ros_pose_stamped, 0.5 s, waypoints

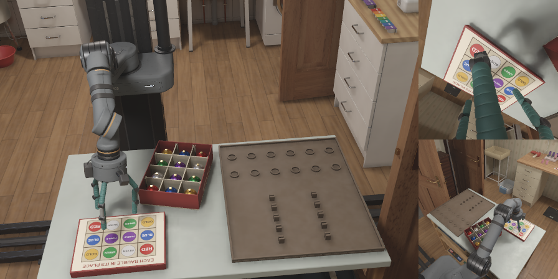R 742 0 92, 25 -9 -96, -94 22 -27, 120. Base. Camera 1798 271 1164, -79 3 -61, 7 100 -4
pose: {position: {x: 0.7418, y: 0.0001, z: 0.0918}, orientation: {x: -0.613, y: 0.779, z: -0.113, w: 0.073}}
gripper: {position: 0.1205}
base: {forward: 0.0000, left: 0.0000, turn_left: 0.000}

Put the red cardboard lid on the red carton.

pose: {position: {x: 0.8042, y: 0.0037, z: 0.0521}, orientation: {x: -0.536, y: 0.826, z: -0.146, w: 0.095}}
